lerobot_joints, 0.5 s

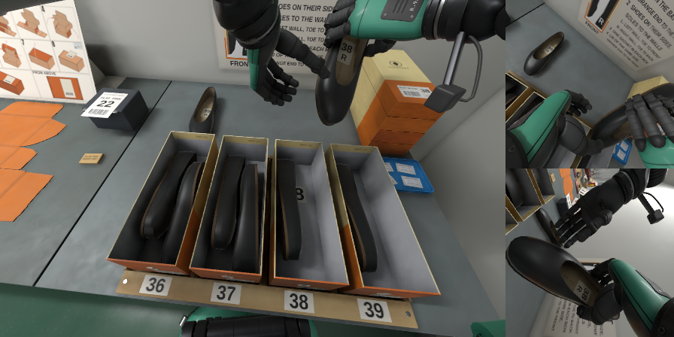R joints 107 82 -79 126 76 -36 -30, 562 -219 262, 79 -10 -61, 29 93 22, 49, tips 15 12 124, 21 78 126, 4 76 126, -12 75 121, -28 73 109. L joints 117 25 -87 104 85 -64 144, 500 -131 232, -1 -86 -52, -66 -38 65, 63, tips 15 -8 125, 21 -86 126, 5 -85 125, -12 -86 122, -27 -88 109. Torso joints 173. Base. Head -5 41. Camera 176 -7 407, 60 -6 -80, -8 -100 2
{"right_j1.pos": 107.2, "right_j2.pos": 82.1, "right_j3.pos": -78.8, "right_j4.pos": 126.1, "right_j5.pos": 76.3, "right_j6.pos": -35.9, "right_j7.pos": -29.9, "right_grip.pos": 51, "right_thumb_x.pos": 15.2, "right_thumb_y.pos": 12.3, "right_thumb_z.pos": 124.3, "right_index_x.pos": 21.1, "right_index_y.pos": 77.5, "right_index_z.pos": 125.5, "right_middle_x.pos": 4.4, "right_middle_y.pos": 75.9, "right_middle_z.pos": 125.6, "right_ring_x.pos": -12.2, "right_ring_y.pos": 74.9, "right_ring_z.pos": 121.0, "right_little_x.pos": -27.9, "right_little_y.pos": 72.8, "right_little_z.pos": 109.2, "left_j1.pos": 116.7, "left_j2.pos": 25.1, "left_j3.pos": -86.9, "left_j4.pos": 104.5, "left_j5.pos": 84.9, "left_j6.pos": -64.2, "left_j7.pos": 144.5, "left_grip.pos": 65, "left_thumb_x.pos": 14.6, "left_thumb_y.pos": -8.0, "left_thumb_z.pos": 124.5, "left_index_x.pos": 20.8, "left_index_y.pos": -86.1, "left_index_z.pos": 125.7, "left_middle_x.pos": 4.5, "left_middle_y.pos": -85.4, "left_middle_z.pos": 125.4, "left_ring_x.pos": -12.1, "left_ring_y.pos": -86.4, "left_ring_z.pos": 121.6, "left_little_x.pos": -27.2, "left_little_y.pos": -87.8, "left_little_z.pos": 108.8, "t1.pos": 172.9, "forward.pos": 0.0, "left.pos": 0.0, "turn_left.pos": 0.0, "pan.pos": -4.6, "tilt.pos": 40.7}

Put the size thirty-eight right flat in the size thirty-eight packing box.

{"right_j1.pos": 107.2, "right_j2.pos": 82.1, "right_j3.pos": -78.8, "right_j4.pos": 126.1, "right_j5.pos": 76.3, "right_j6.pos": -36.0, "right_j7.pos": -29.8, "right_grip.pos": 36, "right_thumb_x.pos": 17.2, "right_thumb_y.pos": 49.4, "right_thumb_z.pos": 115.3, "right_index_x.pos": 20.5, "right_index_y.pos": 57.1, "right_index_z.pos": 121.1, "right_middle_x.pos": 4.5, "right_middle_y.pos": 65.0, "right_middle_z.pos": 123.2, "right_ring_x.pos": -12.4, "right_ring_y.pos": 70.2, "right_ring_z.pos": 120.4, "right_little_x.pos": -27.9, "right_little_y.pos": 72.7, "right_little_z.pos": 109.2, "left_j1.pos": 115.1, "left_j2.pos": 19.3, "left_j3.pos": -89.5, "left_j4.pos": 103.7, "left_j5.pos": 79.0, "left_j6.pos": -59.8, "left_j7.pos": 149.4, "left_grip.pos": 48, "left_thumb_x.pos": 14.7, "left_thumb_y.pos": -15.6, "left_thumb_z.pos": 124.5, "left_index_x.pos": 20.8, "left_index_y.pos": -77.7, "left_index_z.pos": 125.7, "left_middle_x.pos": 3.9, "left_middle_y.pos": -75.3, "left_middle_z.pos": 125.5, "left_ring_x.pos": -12.1, "left_ring_y.pos": -76.5, "left_ring_z.pos": 121.6, "left_little_x.pos": -27.1, "left_little_y.pos": -75.1, "left_little_z.pos": 108.8, "t1.pos": 173.2, "forward.pos": 0.0, "left.pos": 0.0, "turn_left.pos": 0.0, "pan.pos": -4.5, "tilt.pos": 40.7}
